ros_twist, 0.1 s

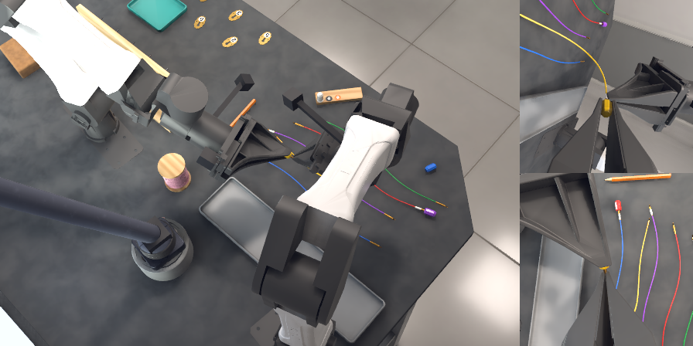R 257 -72 135, -21 49 -85, 92 38 -1, 2. L 247 -44 134, 36 -85 -38, 23 -31 92, 11. Camera -44 -473 1073, 22 40 -89, 77 -64 -9

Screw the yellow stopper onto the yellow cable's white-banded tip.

right_twist: {linear: {x: -0.002, y: 0.003, z: 0.004}, angular: {x: 0.03, y: 0.01, z: 0.00}}
right_gripper: {position: 0.000}
left_twist: {linear: {x: 0.000, y: 0.000, z: 0.000}, angular: {x: 0.26, y: -0.59, z: -0.28}}
left_gripper: {position: 0.008}
